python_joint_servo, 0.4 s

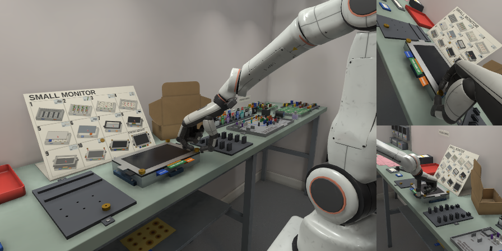R joints 22 -8 126 31 52 -94, 518 -51 39, 4 2 -100, 87 49 4, 8, tips 24 44 154, 26 84 153, 9 62 105, -14 58 93, -30 56 85. Torso joints 355. Base. Camera 13 530 339, 66 -71 -25, -73 -68 -2
arm.servo_j([0.389, -0.143, 2.197, 0.543, 0.911, -1.634])
arm.gripper.move(0.008)
arm.move_thumb(0.024, 0.044, 0.154)
arm.move_index(0.026, 0.084, 0.153)
arm.move_middle(0.009, 0.062, 0.105)
arm.move_ring(-0.014, 0.058, 0.093)
arm.move_little(-0.030, 0.056, 0.085)
torso.move(0.355)
base.move(0.000, 0.000, 0.000)

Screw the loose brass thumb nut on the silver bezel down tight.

arm.servo_j([0.421, 0.146, 1.881, 0.275, 1.531, -2.387])
arm.gripper.move(0.011)
arm.move_thumb(0.025, 0.043, 0.154)
arm.move_index(0.025, 0.089, 0.156)
arm.move_little(-0.029, 0.056, 0.085)
base.move(0.000, -0.001, -0.002)
